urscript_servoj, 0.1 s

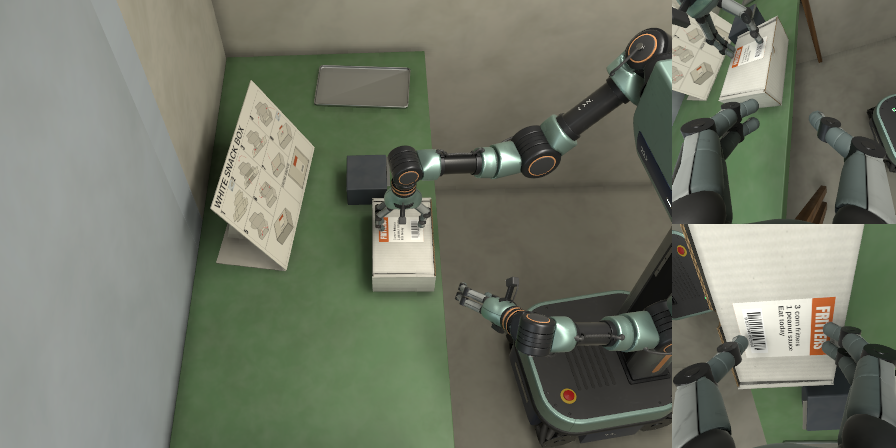R joints 40 -5 63 -4 -102 13, 616 -196 881, 1 0 -100, 98 -18 1, 83, tips 0 -49 146, 12 50 146, -12 51 146. L joints 5 -1 105 48 -88 -11, 492 54 919, 25 -76 -60, -87 10 -48, 56, tips 0 37 145, 12 -35 146, -12 -36 147. Torso joints 749. Base. Camera 841 764 2368, -3 -55 -83, -99 15 -6
servoj([0.6976, -0.0859, 1.1005, -0.0682, -1.7870, 0.2197]) # right
rq_move(87) # right
set_thumb([0.000, -0.049, 0.146]) # right
set_index([0.012, 0.050, 0.146]) # right
set_middle([-0.012, 0.051, 0.146]) # right
servoj([0.0793, -0.0218, 1.8337, 0.8452, -1.5412, -0.1928]) # left
rq_move(143) # left
set_thumb([0.000, 0.037, 0.145]) # left
set_index([0.012, -0.035, 0.146]) # left
set_middle([-0.012, -0.036, 0.147]) # left
set_torso([0.749])
set_base([0.000, 0.000, 0.0000])

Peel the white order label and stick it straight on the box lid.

servoj([0.6270, -0.0755, 1.2766, -0.0745, -1.8473, 0.2005]) # right
rq_move(89) # right
set_thumb([0.000, -0.050, 0.146]) # right
set_index([0.012, 0.049, 0.146]) # right
set_middle([-0.012, 0.049, 0.146]) # right
servoj([0.0780, -0.0225, 1.8360, 0.8444, -1.5416, -0.1929]) # left
set_base([0.000, 0.000, -0.0001])
